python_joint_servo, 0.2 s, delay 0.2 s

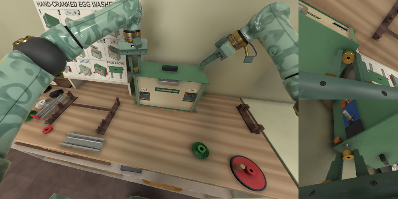R joints 99 22 -50 50 119 -108 -6, 713 -161 237, 25 53 -81, -91 41 0, 24. L joints 113 22 -80 65 143 -135 110, 618 161 224, 0 0 -100, -27 96 0, 25. Torso joints 220. Base. Head 11 45. Camera 199 15 455, 69 13 -71, 19 -98 0
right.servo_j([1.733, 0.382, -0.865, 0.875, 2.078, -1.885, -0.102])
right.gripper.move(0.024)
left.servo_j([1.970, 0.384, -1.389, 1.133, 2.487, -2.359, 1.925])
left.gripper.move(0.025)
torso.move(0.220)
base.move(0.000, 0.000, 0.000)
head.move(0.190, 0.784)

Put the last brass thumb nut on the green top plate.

right.servo_j([1.709, 0.387, -0.862, 0.890, 2.064, -1.865, -0.113])
right.gripper.move(0.000)
left.servo_j([1.968, 0.383, -1.387, 1.132, 2.483, -2.357, 1.922])
left.gripper.move(0.015)
